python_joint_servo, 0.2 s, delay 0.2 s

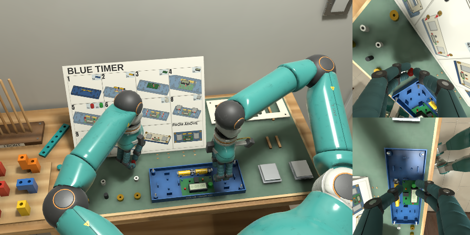R joints 131 68 -75 130 112 -87 -64, 367 -106 91, 2 2 -100, -91 41 0, 24, tips 0 -25 148, 12 16 147, -12 16 147. L joints 125 46 -77 82 -80 96 -7, 559 66 67, -1 5 -100, 33 -94 -5, 5, tips 0 12 145, 12 -9 145, -12 -12 147. Torso joints 352. Base. Camera -39 353 985, 53 -40 -74, -60 -80 1
right.servo_j([2.292, 1.193, -1.317, 2.274, 1.948, -1.512, -1.123])
right.gripper.move(0.024)
right.move_thumb(0.000, -0.025, 0.148)
right.move_index(0.012, 0.016, 0.147)
right.move_middle(-0.012, 0.016, 0.147)
left.servo_j([2.180, 0.808, -1.341, 1.429, -1.400, 1.677, -0.125])
left.gripper.move(0.005)
left.move_thumb(0.000, 0.012, 0.145)
left.move_index(0.012, -0.009, 0.145)
left.move_middle(-0.012, -0.012, 0.147)
torso.move(0.352)
base.move(0.000, 0.000, 0.000)

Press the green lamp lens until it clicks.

right.servo_j([2.300, 1.418, -1.384, 2.175, 1.960, -1.522, -0.683])
right.gripper.move(0.017)
right.move_thumb(0.000, -0.018, 0.145)
left.servo_j([2.234, 0.768, -1.341, 1.747, -1.325, 1.622, 0.323])
left.gripper.move(0.000)
left.move_thumb(0.000, 0.010, 0.145)
left.move_index(0.012, -0.010, 0.145)
left.move_middle(-0.012, -0.007, 0.145)
